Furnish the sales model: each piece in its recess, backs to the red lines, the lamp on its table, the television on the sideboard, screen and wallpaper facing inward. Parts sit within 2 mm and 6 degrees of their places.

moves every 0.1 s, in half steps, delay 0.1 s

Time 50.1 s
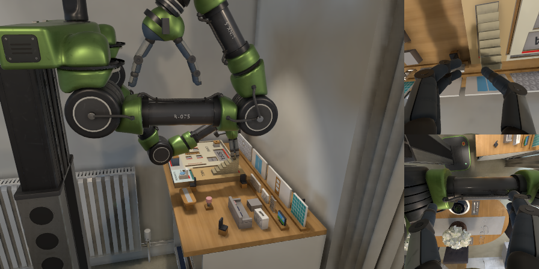C522 R478534427501600500597500523126t500425646i512574647m488574647e530556435 L542656581510600499509500600033t500525645i512475646m488475646e457632542

L571496370506578520500t500499500i500500501m500501500
L572498368502578511500t500496500i500503500m500503500
L569500368501578503500t500504502i500498501m500498501
L571508370498576499500t500503501
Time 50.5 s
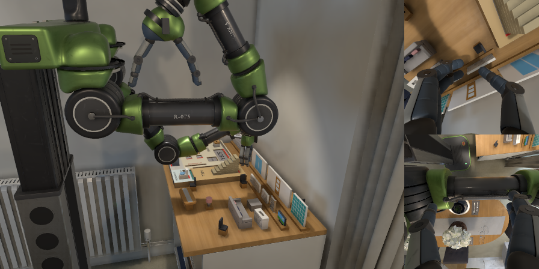C522 R478534426501600500597499523126t500425646i512574647m488574647e530556435 L554656558499600500552501585026t500521645i512478646m488479646e463628535

L570518371498576496500
L571536370496576495500
L569552373497576498500
L561562385498568499500
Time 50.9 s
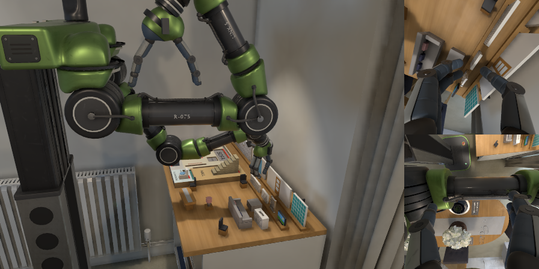C522 R478534426501600500597499523126t500425646i512574647m488574647e530556435 L566661536500600499585501553030t500524646i512476647m488477647e467626528

L552560402501558498500
L536546430501542498500
L523532453501528498500
L510516478
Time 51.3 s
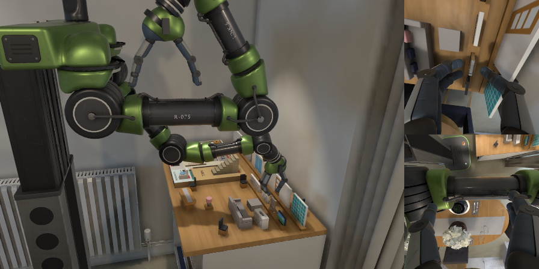C522 R478534426501600500597500523126t500425646i512574647m488574647e530556435 L574670522499600500596501527031t500524646i512476647m488477647e471623524

hold
L500500500
hold
hold
L496516502498502499500t500496500i500504500m500504500
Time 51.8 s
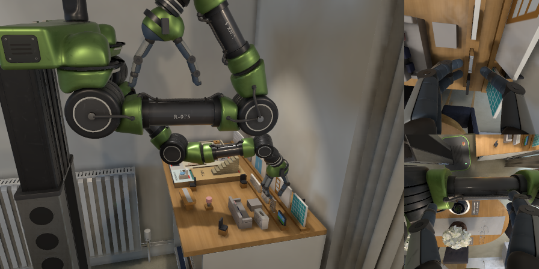C522 R478534426501600500597499523126t500425646i512574647m488574647e530556435 L575671521499600500597500525031t500524646i512476647m488477647e472622524

L496532502t500495500i500505500m500505500
L494552501t500495500i500505500m500505500
L497558501501502498500t500495500i500505500m500505500
L497556501t500495500i500505500m500505500
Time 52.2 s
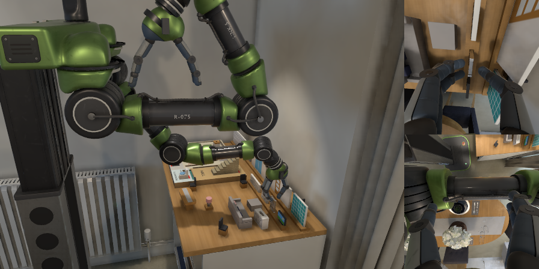C522 R478534426501600500597499523126t500425646i512574647m488574647e530556435 L575677521500600499597500524021t500520646i512481647m488482647e471623524

L497546501t500495500i500505500m500505500
L497530501t500495500i500505500m500505500
L497520501t500495500i500505500m500505500
Lt500495500i500505500m500505500
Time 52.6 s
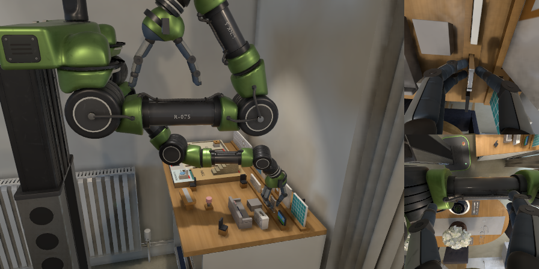C522 R478534426501600500597499523126t500425646i512574647m488574647e530556435 L575685521500600500597500523010t500514646i512486647m488487647e471623524

Lt500495500i500505500m500505500
Lt500499500i500505500m500506500
Lt500497498i500503498m500503498
Lt500492496i500506497m500506497
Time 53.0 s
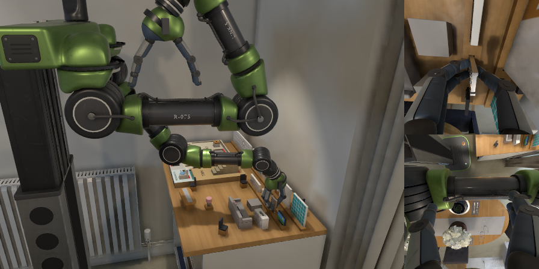C522 R478534426501600500597499523126t500425646i512574647m488574647e530556435 L574685521500600500597500523004t500512646i512490647m488491648e471623524

L497498501t500486493i500508495m500509495
L497488501
L497472501500498500500i500509496
L498448503500492500500m500510495
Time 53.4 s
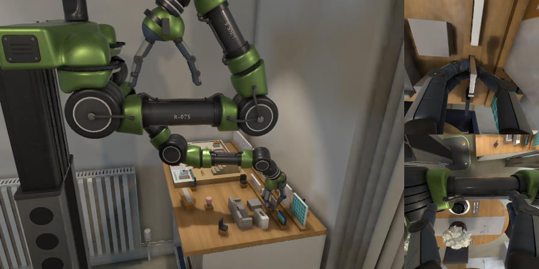C522 R478534426500600500597500523126t500425646i512574647m488574647e530556435 L574684521500600500597500523002t500509644i512490646m488490647e471623524

L495428508500480500500t500489495
L491420518500458500500m500510496
L484428525500436500500
L474450536500412500500
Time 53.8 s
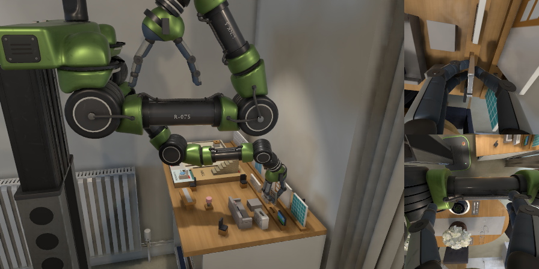C522 R478534426501600500597500523126t500425646i512574647m488574647e530556435 L574674523500600500593500538002t500509644i512490646m488491646e471623524

L464472544500396500500
L457488548500386500500
L453496550500382500500
L450498551500380500500
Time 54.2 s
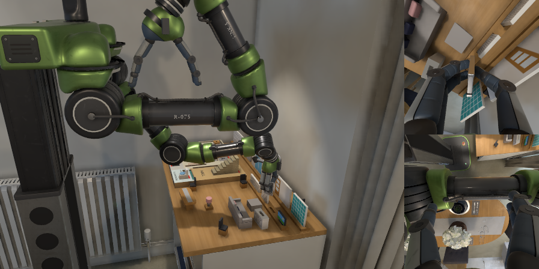C522 R478534426501600500597499523126t500425646i512574647m488574647e530556435 L568669530501600499555500583002t500509644i512490646m488491646e472622523

L447498552500380500500
L444500552498386496500
L442500553497392486500
L438500555493408467500
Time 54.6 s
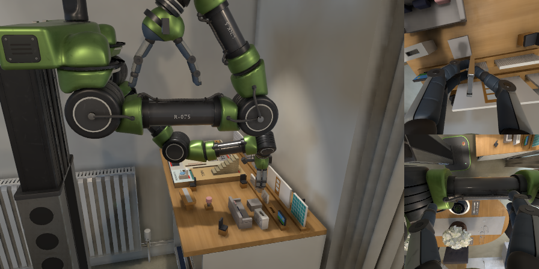C522 R478534426500600500597500523126t500425646i512574647m488574647e530556435 L560669538503600500489501599002t500509644i512490646m488491646e473621526

L434500553490420446500
L432502553483422431500
L430500552474416426500
L433500552464406431500
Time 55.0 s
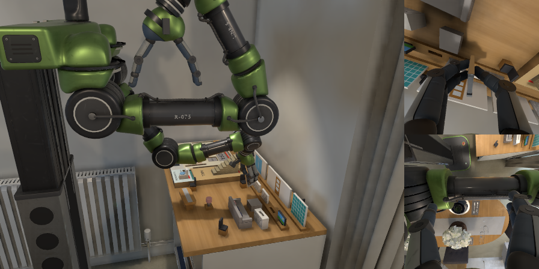C522 R478534426500600500597500523126t500425646i512574647m488574647e530555435 L550669547534594501445519582002t500509644i512490646m488491646e453634531

L437500549453398436500
L443502544446392448500
L447502542437388457500
L449500538433388468500
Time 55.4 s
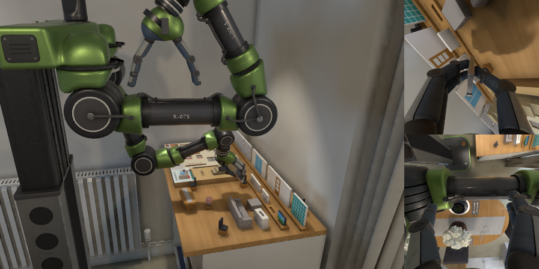C522 R478534426501600500597500523126t500425646i512574647m488574647e530556435 L540669555564577509425559530002t500509644i512490646m488491646e434641533

L449498538430388476500
L449498538426388485500
L449498538423388490500
L448498540421388496500
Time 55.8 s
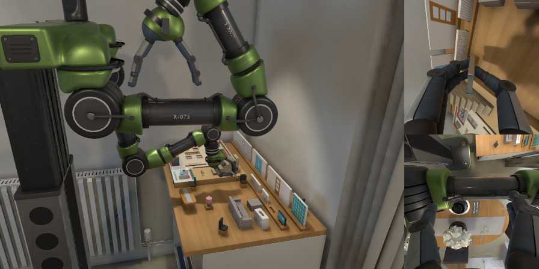C522 R478534426500600500597500523126t500425646i512574647m488574647e530556435 L531669563563575522444563446002t500509644i512490646m488491646e427642534

L445498543421390503500
L441498547422394513500
L436496551425398520500
L431496551432404527500
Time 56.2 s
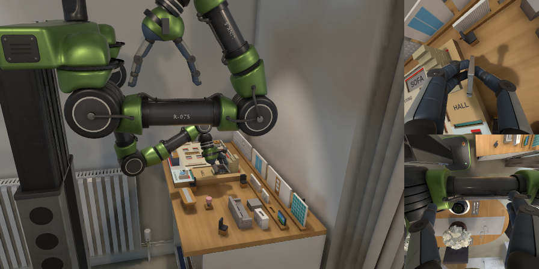C522 R478534426501600500597499523126t500425646i512574647m488574647e530556435 L521669571544588520492526404002t500509644i512490646m488491646e426642537

L428498551443410532500t500490496m500511495
L429498549454418537500
L427498550462422540500
L426498547470420538500
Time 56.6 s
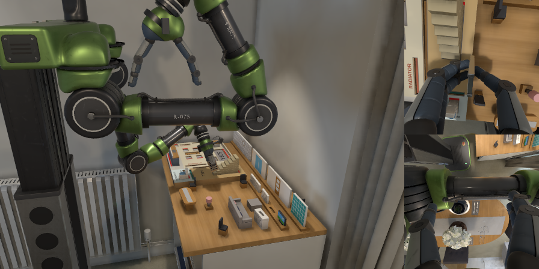C522 R478534426501600500597500523126t500425646i512574647m488574647e530556435 L510669578521597509534501406002t500509645i512490646m488491646e427642541

L424498546477416535500
L423498545485404523500
L419498543491392513500
L417504539498384503500
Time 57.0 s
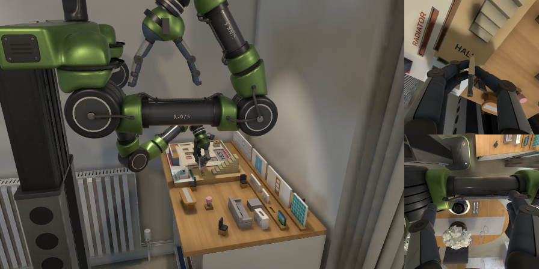C522 R478534427500600500597500523126t500425646i512574647m488574647e530556435 L497669587501600500576499436002t500510645i512490646m488491646e423642540

L418510535500384500500
L422524528502396501500
L429534521502410501500
L446536513502434501500
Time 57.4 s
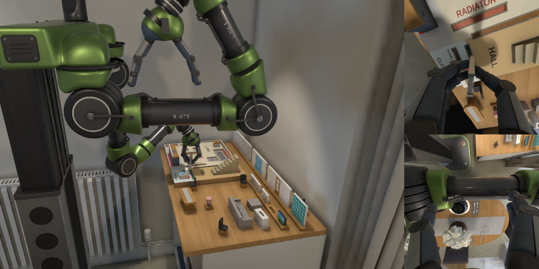C522 R478534426501600500597499523126t500425646i512574647m488574647e530556435 L482672593500600499600500502002t500510645i512490646m488491646e413643529

L462530506503456499500
L480516501503476499500
hold
hold
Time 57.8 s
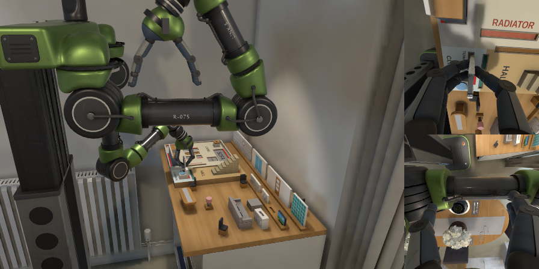C522 R478534426500600500597500523126t500425646i512574647m488574647e530556435 L477676594500600500598500522002t500510645i512490646m488491646e409643524

L498500499
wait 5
L498500499
hold
hold
L500502500498502499500
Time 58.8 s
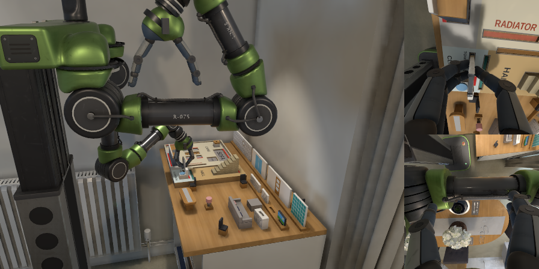C522 R478534426501600500597499523126t500425646i512574647m488574647e530556435 L477677593500600500597500523002t500510645i512490646m488491646e408643524

L500506500497504501500
L499510502497504501500
L499514502
L498514499
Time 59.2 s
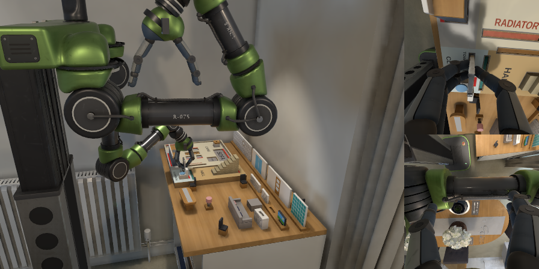C522 R478534426501600500597499523126t500425646i512574647m488574647e530556435 L477678594500600499598501521002t500510645i512490646m488491646e409643525

L498514499
L498512499
L498510499
L498508499
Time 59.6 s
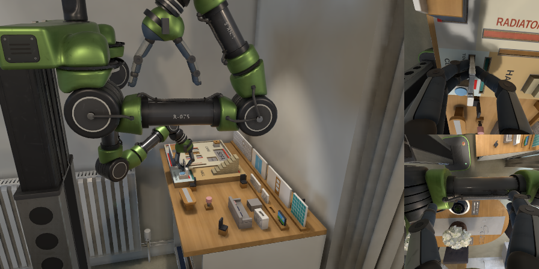C522 R478534426501600500597499523126t500425646i512574647m488574647e530556435 L477680594500600499598501521002t500510645i512490646m488491646e409643524

hold
hold
hold
L498496499t500492497i500507497m500508496
L498494499t500497499i500502499m500503499
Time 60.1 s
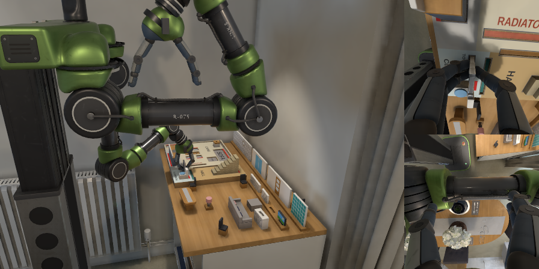C522 R478534426501600500597499523126t500425646i512574647m488574647e530556435 L477681594500600499598501521002t500510645i512490646m488491646e408643524

L498492499t500501500i500499500m500499500
L498490499t500502500i500498500m500498500
L497490501t500503500i500497500m500497500
L497488501t500504500i500496500m500496500
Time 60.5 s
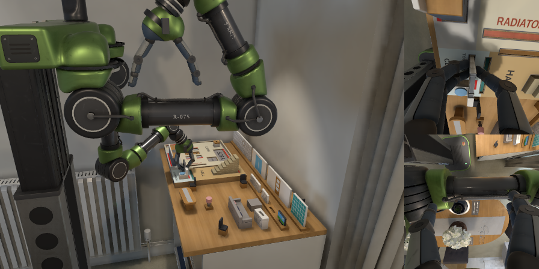C522 R478534426501600500597500523126t500425646i512574647m488574647e530556435 L477680593500600499598501521006t500512645i512488646m488489646e409643524

L498482499i500497500
L498476499t500503500m500497500
L498474499i500499500m500498500
L498478499i500499500
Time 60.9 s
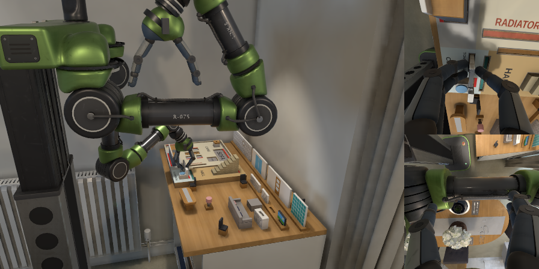C522 R478534426501600500597499523126t500425646i512574647m488574647e530556435 L477677594500600499598501521013t500516645i512485646m488485646e409643525

L498484499t500501500m500499500
hold
hold
hold
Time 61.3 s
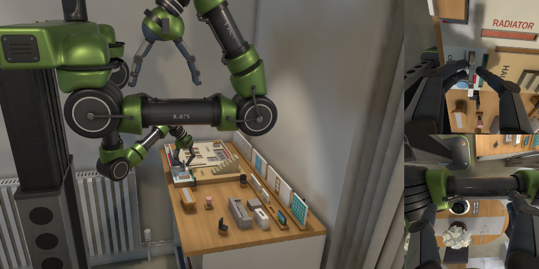C522 R478534426501600500597499523126t500425646i512574647m488574647e530556435 L477675594500600499598501521015t500517645i512485646m488484646e409643525

hold
R497490498e500494500 L498492499e502492501
R497476498e500480500 L498476499e502476501
R497458498e500460500 L498456499e502460501
R497442498e500446500 L497440501e502450504
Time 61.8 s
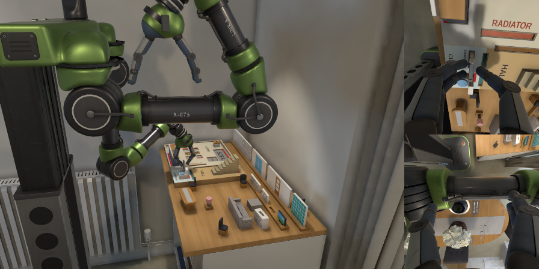C522 R478530426501600500597500523126t500425646i512574647m488574647e530552435 L478671594500600499598501521015t500517645i512485646m488484646e409640525

R496436499e500440500 L497436501e502448504
R497438501e500440500 L497438501e502448504
R497446501e499448502 L498444499e502448501
R498448499e500452500 L498448499e500448500
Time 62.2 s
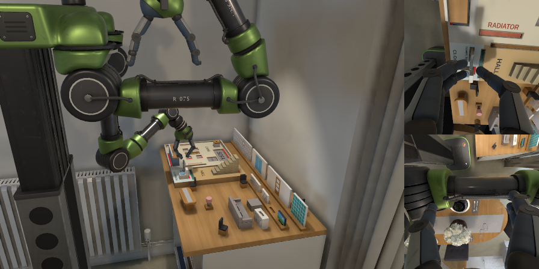C522 R478520426501600500597499523126t500425646i512574647m488574647e530542435 L477661594500600499598501521015t500517645i512484646m488484646e410631526

R498450499e500452500 L498448499e500448500
R497448498e500452500 L498448499e500448500
R497454498e500458500 L498454499e500448500
R497468498e500472500 L498468499e498456499
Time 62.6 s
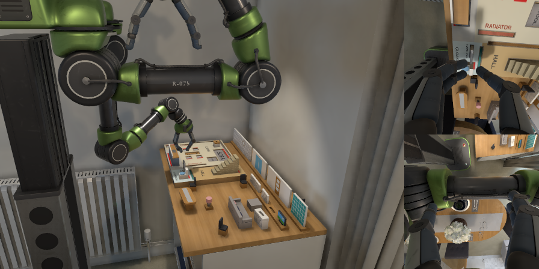C522 R478511426501600500597500523126t500425646i512574647m488574647e530533435 L477652594500600499598501521015t500517645i512484646m488484646e410622526

hold
hold
hold
hold
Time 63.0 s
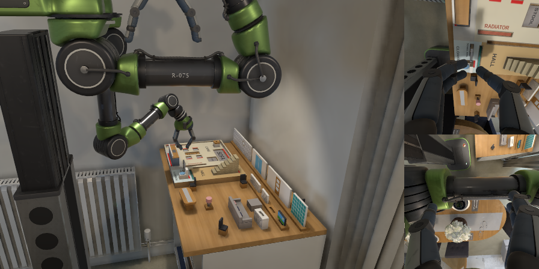C522 R478510426501600500597500523126t500425646i512574647m488574647e530532435 L477651594500600499598501521015t500517645i512484646m488484646e409619525

hold
hold
L502504489501500498500t500509500i500491500m500491500
L506514476503502499500t500518500i500482500m500482500
L516532450507502500500t500517500i500482500m500482500
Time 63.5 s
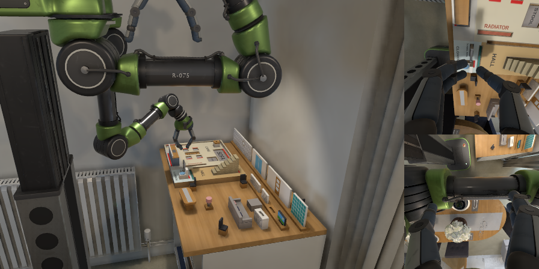C522 R478510426501600500597500523126t500425646i512574647m488574647e530532435 L478651592500600499598500521030t500524645i512478646m488477647e409619524

L525548428513504502500m500488500
L535564403518504502500t500505500
L541574386519504503500i500498500
L540574388518504502500
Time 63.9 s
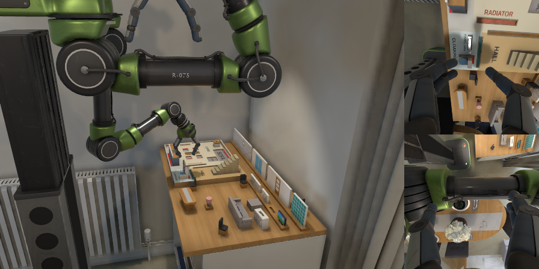C522 R478510426501600500597500523126t500425646i512574647m488574647e530532435 L484661578498600508598501519052t500535645i512466646m488466647e399618519

L535566399516504501500
L527550427513504499500
L518534450
L509516475504502498500
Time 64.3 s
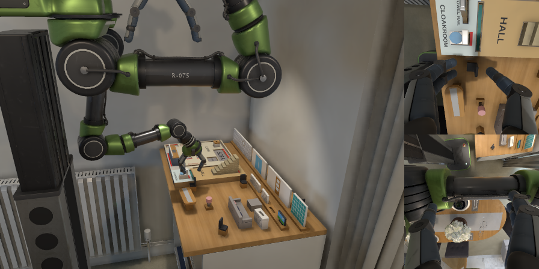C522 R478510426501600500597499523126t500425646i512574647m488574647e530532435 L489670565497599516599500517053t500536645i512466646m488466647e392617521

hold
hold
hold
L498516499499498502500t500496500i500504500m500504500
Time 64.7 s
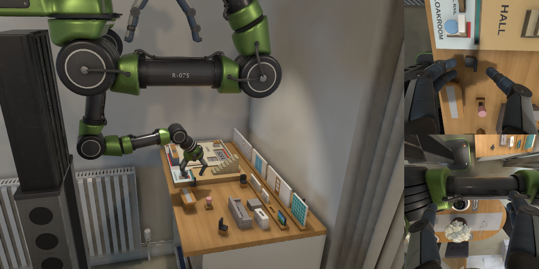C522 R478510426501600500597500523126t500425646i512574647m488574647e530532435 L489672563498599517599499516053t500536645i512466646m488466647e391617522

L497534501t500495500i500505500m500505500
L497552501t500495500m500505500
L497558501t500495500i500505500m500505500
L498554499t500495500i500505500m500505500
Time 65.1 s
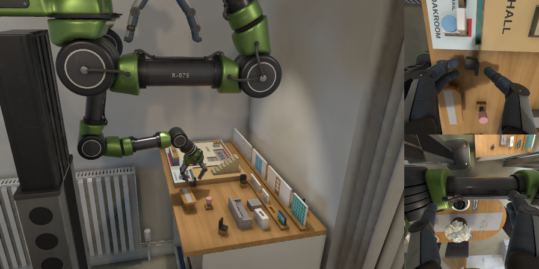C522 R478510426501600500597499523126t500425646i512574647m488574647e530532435 L489679563497599517599500517043t500530645i512470646m488471647e392617522

L498546499t500495500i500505500m500505500
L498532499t500495500i500505500m500505500
L498520499t500495500i500505500m500505500
Lt500495500i500505500m500505500
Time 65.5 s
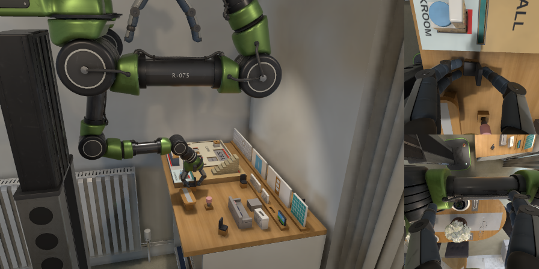C522 R478510426501600500597499523126t500425646i512574647m488574647e530532435 L489686563497599517599500517031t500524645i512476646m488476647e393617522

Lt500495500i500505500m500505500
L497500501t500498500i500505500m500505500
Lt500497499i500502499m500502499
Lt500492497i500505498m500505498
L498498499t500487495i500508497m500508497
L498490499i500509497m500509497
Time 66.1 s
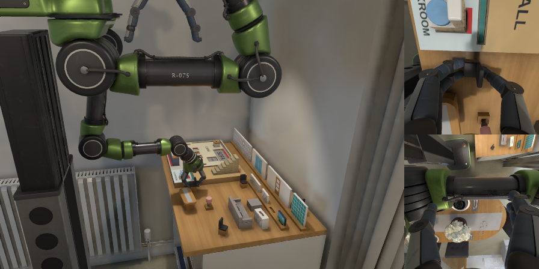C522 R478510426501600500597499523126t500425646i512574647m488574647e530532435 L489686563497599517599500517025t500521645i512479646m488479646e393617522

L498474499t500488496i500510497m500510497
L497450501
L498428503
L499412516500508500500
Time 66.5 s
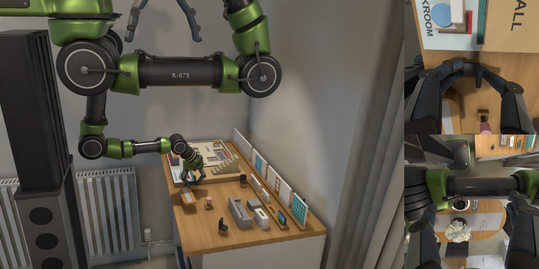C522 R478510426500600500597500523126t500425646i512574647m488574647e530532435 L489681563497599517599500517024t500520645i512479646m488479646e392617522

L501408534500520500500
L505412565500538500500
L506426593502552501500
L508448620502566501500
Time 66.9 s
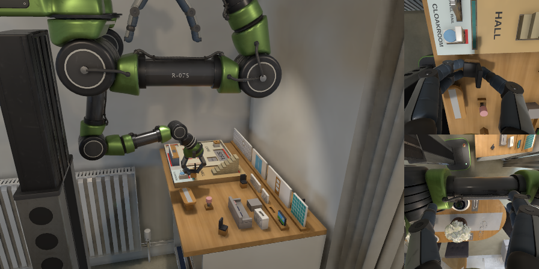C522 R478510426501600500597499523126t500425646i512574647m488574647e530532435 L490666569499599517600500503024t500520645i512479646m488479646e397618521

L508470637502578501500
L510486650500584500500
L510496652500586500500
L510506652500586500500
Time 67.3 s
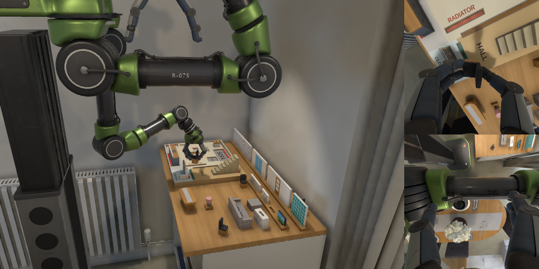C522 R478510426501600500597499523126t500425646i512574647m488574647e530532435 L492661596507599515589501454024t500520645i512479646m488479646e415619532

L509516651500588500500
L510534650500586500500
L510548645501584498500
L508558630501576498500
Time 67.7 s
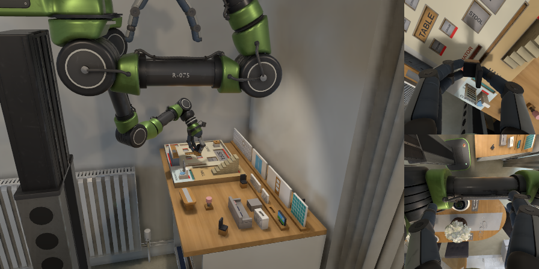C522 R478509426501600500597499523126t500425646i512574647m488574647e530531435 L494665618513599510560500420024t500520645i512479646m488479646e430613558

R497500498 L505558609500564500500
L503546576502548501500
L502530549502532501500
L500516522
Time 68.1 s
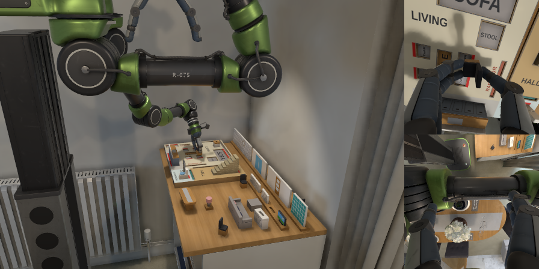C522 R478509427501600500597499523126t500425646i512574647m488574647e530531435 L495675637517599504528500404024t500520645i512479646m488479646e440600578

hold
L497500498500502500500
hold
hold
